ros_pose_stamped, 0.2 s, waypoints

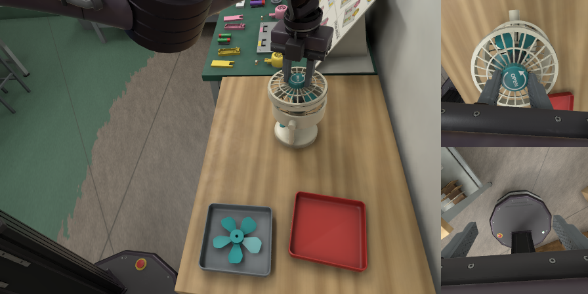R 375 22 935, 0 0 -100, 0 -100 0, 110. L 289 706 1000, 1 0 -100, 99 15 1, 37. Base. Camera 518 230 1436, -46 41 -79, 78 61 -14
right_pose: {position: {x: 0.3747, y: 0.0219, z: 0.9349}, orientation: {x: 1.000, y: 0.000, z: -0.001, w: 0.001}}
right_gripper: {position: 0.1100}
left_pose: {position: {x: 0.2892, y: 0.7063, z: 1.0000}, orientation: {x: 0.652, y: 0.758, z: 0.003, w: 0.003}}
left_gripper: {position: 0.0370}
base: {forward: 0.0000, left: 0.0000, turn_left: 0.000}

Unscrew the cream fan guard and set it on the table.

right_pose: {position: {x: 0.3744, y: 0.0212, z: 0.9348}, orientation: {x: 1.000, y: 0.000, z: -0.001, w: 0.000}}
left_pose: {position: {x: 0.2711, y: 0.6279, z: 1.0046}, orientation: {x: 0.840, y: 0.543, z: 0.000, w: 0.000}}
left_gripper: {position: 0.0270}
base: {forward: 0.0001, left: -0.0001, turn_left: 0.000}
